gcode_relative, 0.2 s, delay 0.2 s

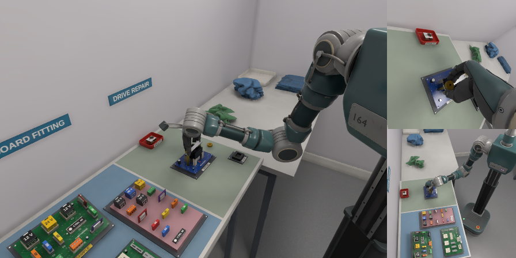R 374 -449 101, 0 -1 -100, -15 -99 1, 25, tips 13 26 124, 24 66 125, 6 65 124, -10 43 56, -22 42 51. Base. Camera 542 304 681, -21 -82 -53, -97 24 1

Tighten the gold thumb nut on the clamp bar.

G91 G1 X-0.1 Y-0.5 Z0.1 A0.2 B0.3 C24.7 S29.7
M100 (index) 0.0 1.2 0.0
M100 (base) -0.1 -0.1 0.0
